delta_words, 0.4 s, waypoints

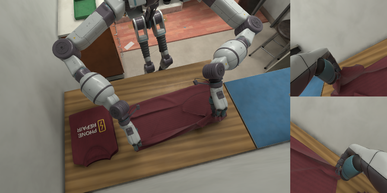R -91 933 105, 11 96 -24, 34 -26 -90, 0, tips 22 53 151, 29 70 154, 6 66 152. L 361 855 264, 9 96 -25, -33 27 90, 0, tips 17 -54 150, 26 -69 154, 6 -68 153. Base. Camera 1801, -4 92 40, 100 5 0

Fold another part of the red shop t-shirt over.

R left 4 down 6 away 12 tipnear 4 tipright 2t505529486i500476490m500494497 L left 15 down 19 away 39 tipnear 4 tipright 1t508472487i503522491m500508496 B500500500
